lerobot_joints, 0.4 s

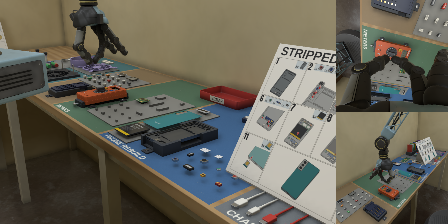R joints -30 31 -13 113 11 37 19, 625 198 154, 0 0 -100, 99 -16 0, 3, tips 0 -18 174, 30 119 162, 0 8 175, -30 119 162. Torso joints 510. Camera -325 -747 390, 79 53 -32, 55 -83 -2
{"j1.pos": -29.6, "j2.pos": 31.3, "j3.pos": -12.8, "j4.pos": 113.1, "j5.pos": 10.9, "j6.pos": 36.8, "j7.pos": 19.4, "grip.pos": 2, "thumb_x.pos": 0.0, "thumb_y.pos": -17.8, "thumb_z.pos": 174.2, "index_x.pos": 30.3, "index_y.pos": 119.4, "index_z.pos": 161.7, "middle_x.pos": 0.0, "middle_y.pos": 8.5, "middle_z.pos": 175.3, "ring_x.pos": -30.3, "ring_y.pos": 119.4, "ring_z.pos": 161.7, "t1.pos": 510.3}

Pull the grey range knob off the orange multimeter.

{"j1.pos": -29.2, "j2.pos": 32.2, "j3.pos": -14.7, "j4.pos": 114.5, "j5.pos": 13.4, "j6.pos": 35.2, "j7.pos": 24.5, "grip.pos": 8, "thumb_x.pos": 0.0, "thumb_y.pos": -18.8, "thumb_z.pos": 176.2, "index_x.pos": 30.3, "index_y.pos": 124.8, "index_z.pos": 156.6, "middle_x.pos": 0.0, "middle_y.pos": 16.5, "middle_z.pos": 178.3, "ring_x.pos": -30.3, "ring_y.pos": 124.8, "ring_z.pos": 156.6, "t1.pos": 510.3}
